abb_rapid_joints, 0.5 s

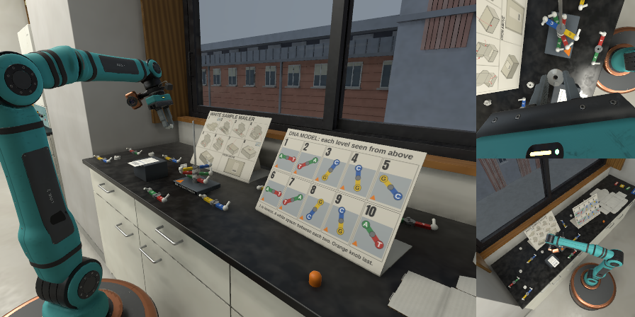R joints -35 -10 101 -20 89 -86, 506 219 1051, 18 -29 -94, -85 -53 0, 29. Base. Camera 57 -864 1231, 58 76 -28, 80 -60 -1
MoveAbsJ [-35.2,-9.8,101.5,-20.2,89.5,-86.2], vmax, fine, tool0;
g_MoveTo 28.8;
Set_base [0.0,0.0,0.0];

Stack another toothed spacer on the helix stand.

MoveAbsJ [-20.3,-11.4,97.1,-20.5,90.3,-101.1], vmax, fine, tool0;
g_MoveTo 22.8;
Set_base [-0.1,0.0,0.0];
